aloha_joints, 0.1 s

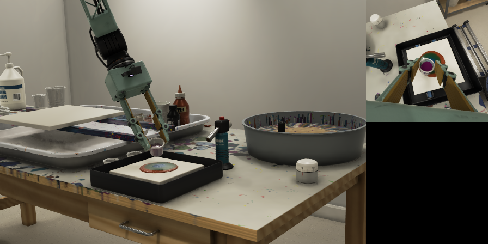R joints 13 52 107 114 -35 -17, 750 -346 908, -4 -53 -85, -91 37 -19, 51. Torso joints 224. Base. Camera -361 -1372 1236, 76 62 -18, 63 -78 -4
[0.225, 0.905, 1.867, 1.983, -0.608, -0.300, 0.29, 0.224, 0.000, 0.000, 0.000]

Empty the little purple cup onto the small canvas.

[0.230, 0.905, 1.862, 2.004, -0.602, -0.271, 0.28, 0.224, 0.000, 0.000, 0.000]
